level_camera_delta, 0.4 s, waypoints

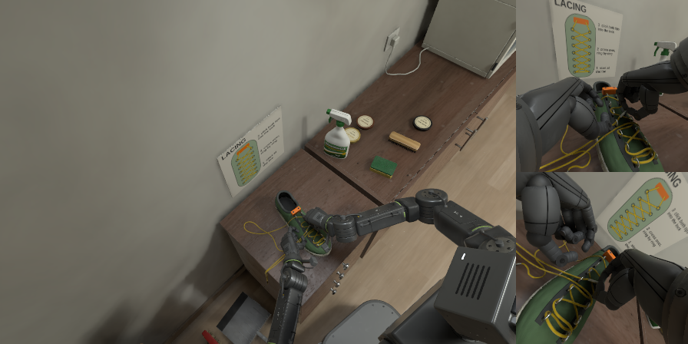R 71 1197 461, -10 98 15, -73 -18 66, 0, tips 15 32 90, 16 44 92, 6 37 57, -8 34 51, -18 34 46. L 32 1182 420, 49 63 61, 61 26 -75, 5, tips 15 -27 91, 15 -52 92, 5 -37 62, -8 -34 55, -18 -33 50. Base. Camera 1295, -9 86 50, 99 10 0

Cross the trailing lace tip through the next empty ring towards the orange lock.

R508492510491505506500t500502499i500497499m500500500r500500500l500500500 L501489509502496517501t500500500i500500500m500500500r500500500l500500500 B500500500
